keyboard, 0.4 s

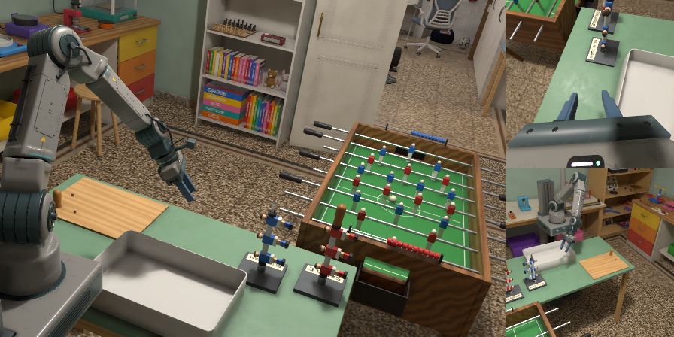R -72 792 1304, 57 82 1, 1 1 -100, 44. Base. Camera 1011, 7 46 88, 99 -15 0

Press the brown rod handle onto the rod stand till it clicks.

> a89 f24 w31 e2 j4
